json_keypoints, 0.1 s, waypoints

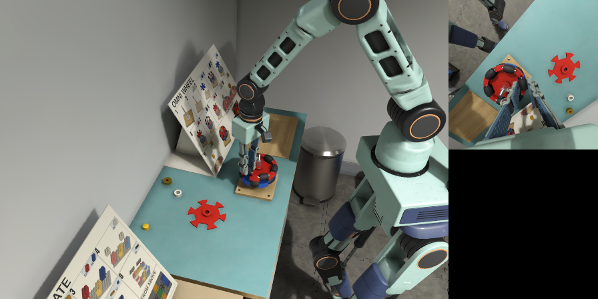R 412 -147 122, 1 0 -100, 79 61 0, 21. Base. Camera 603 796 996, -10 -76 -65, -99 12 0
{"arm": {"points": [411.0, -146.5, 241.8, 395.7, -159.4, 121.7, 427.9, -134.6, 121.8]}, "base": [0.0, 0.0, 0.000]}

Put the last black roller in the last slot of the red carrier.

{"arm": {"points": [408.8, -148.3, 235.8, 401.6, -154.9, 115.8, 417.5, -142.7, 115.8]}, "base": [0.1, 0.0, 0.000]}
